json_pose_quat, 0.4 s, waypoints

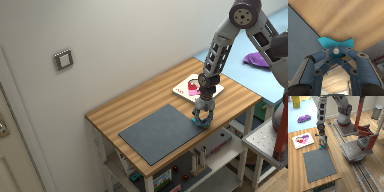R 602 222 856, 0 14 -99, -63 -77 -10, 10, tips 18 -12 146, 18 14 146, -18 6 147, -18 -5 147. Base. Camera -296 1159 2113, 64 -43 -64, -61 -79 -8
{"arm": {"position": [0.602, 0.222, 0.856], "rotation": [0.064, -0.940, 0.333, 0.025], "gripper": 0.010, "thumb": [0.018, -0.012, 0.146], "index": [0.018, 0.014, 0.146], "middle": [-0.018, 0.006, 0.147], "ring": [-0.018, -0.005, 0.147]}, "base": [0.000, 0.000, 0.000]}

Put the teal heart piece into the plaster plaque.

{"arm": {"position": [0.602, 0.222, 0.860], "rotation": [0.062, -0.940, 0.333, 0.024], "gripper": 0.000, "thumb": [0.018, 0.001, 0.140], "index": [0.018, -0.004, 0.138], "middle": [-0.018, -0.015, 0.135], "ring": [-0.018, 0.016, 0.135]}}
